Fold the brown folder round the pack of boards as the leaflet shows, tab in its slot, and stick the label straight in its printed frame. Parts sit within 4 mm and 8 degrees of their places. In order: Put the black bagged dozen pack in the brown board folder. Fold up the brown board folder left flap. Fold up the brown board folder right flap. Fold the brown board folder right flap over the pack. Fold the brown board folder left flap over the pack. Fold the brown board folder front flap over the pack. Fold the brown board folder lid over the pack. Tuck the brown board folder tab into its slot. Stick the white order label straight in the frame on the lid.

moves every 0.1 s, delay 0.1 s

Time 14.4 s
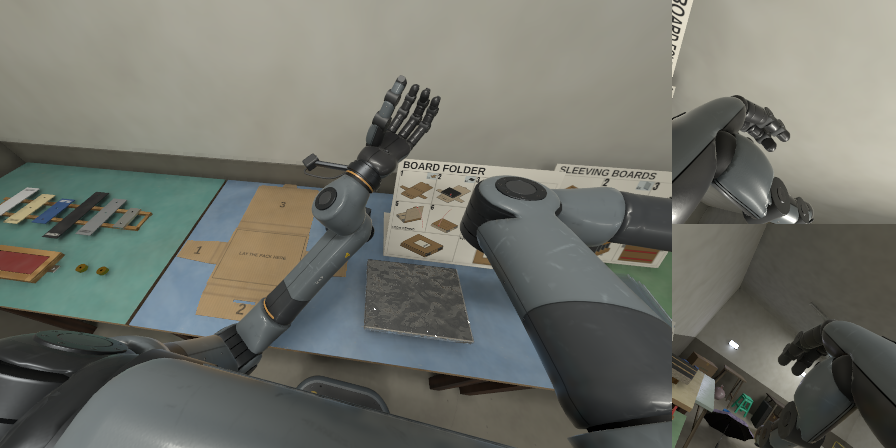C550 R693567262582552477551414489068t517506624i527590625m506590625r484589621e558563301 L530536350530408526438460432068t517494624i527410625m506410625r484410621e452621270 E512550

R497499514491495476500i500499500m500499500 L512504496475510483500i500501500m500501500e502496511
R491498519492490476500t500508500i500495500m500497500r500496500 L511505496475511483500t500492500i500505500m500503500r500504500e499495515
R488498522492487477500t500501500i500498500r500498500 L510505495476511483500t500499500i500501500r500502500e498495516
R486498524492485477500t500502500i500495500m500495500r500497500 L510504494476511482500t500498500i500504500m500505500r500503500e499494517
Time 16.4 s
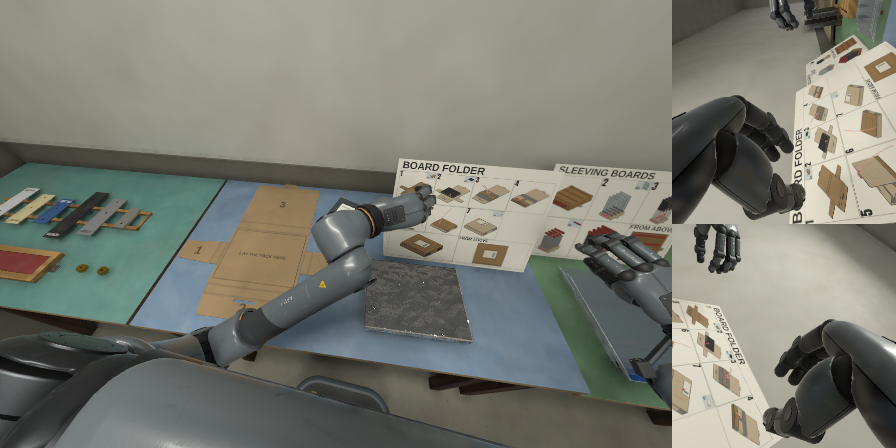C550 R626596311491539592441424526036t517522624i526573625m506575624r485573621e611580185 L541595342534548581409538516036t517478623i526427625m506425625r485427621e435621269 E512550

R451508522474480507500i500497500m500496500 L485542485476504496500t500499500i500502500m500501500r500501500e477498484
R455529516477483503500i500501501m500501501r500496500 L484542485476503496500t500496500i500504500m500505500r500504500
R462543505481486500500t501509498i500495499m500498500 L481539481475502496500
R469551496483488497500t500501500i500497500m500497500 L478534478475502497500m500505500
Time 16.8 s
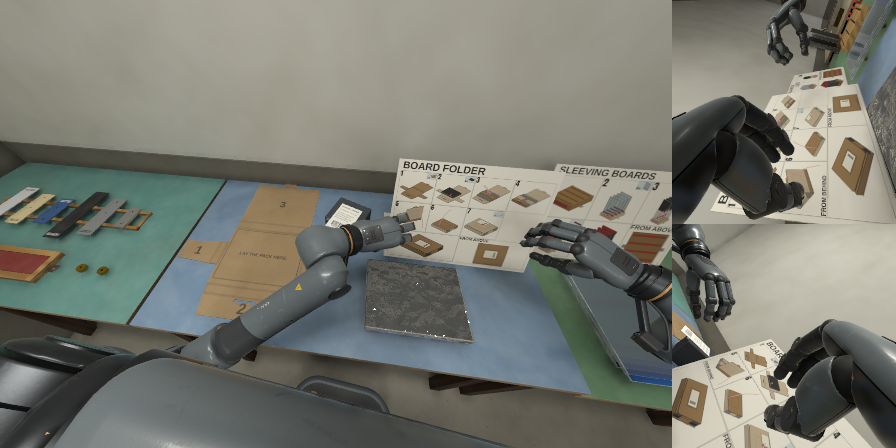C550 R604602318460568561439430538029t517525623i526570625m506571624r485569621e624561200 L535615334542571556413549504031t517476623i526430625m506428625r485430621e426620261 E512550

R475554487484489496500t500504499i500497499m500498499 L476533476475501497500t500496500i500503500m500501500
R480554481485490495500t499496501i500501501m500499500 L475532477475501497500t500501500i500501500m500501500
R484546481487492496500t500501500i500499500 L479528480479501498500t500498500i500502500m500501500
R489533486491495497500t501508498i500495499m500497500 L484520486485501499500t500501500i500499500
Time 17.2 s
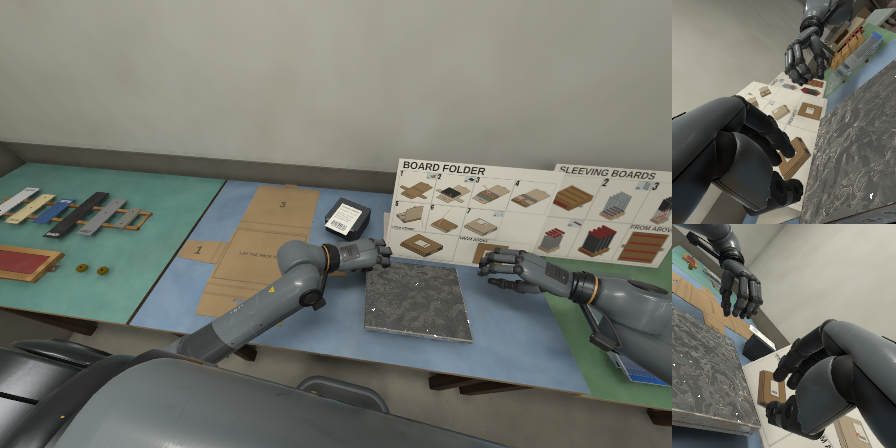C550 R592626313455582535429444542023t517529623i525567624m506569624r486567621e627563211 L524630322547584525416552486024t517473623i525434625m506432625r486433621e412615255 E512550

R494519492495497498500t500498500i500500501m500498500 L491511492491501499500
R499506497t500496501i500502501 L497504497497500500500e499500497
L500501500
hold
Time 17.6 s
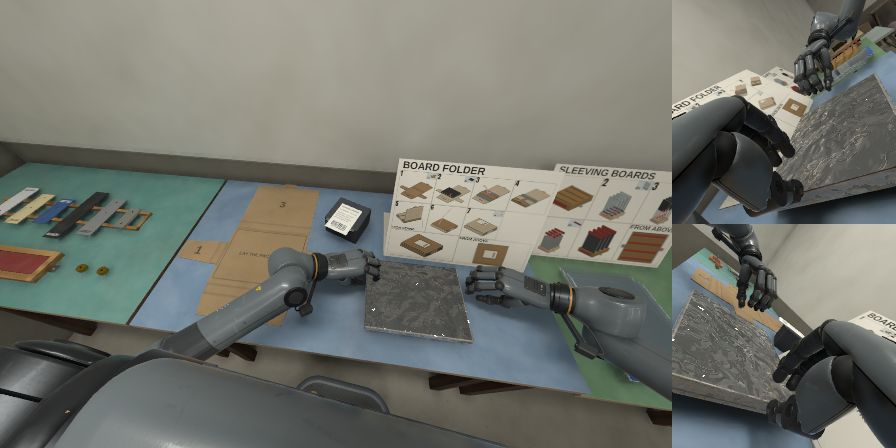C550 R589636308456586525425450543022t517529623i525566625m506567624r486567621e627565213 L520636317549586512416550478024t517474623i525433625m506433625r486433621e407613253 E512550

hold
hold
R495513502 L500514499
R491523503 L500525498
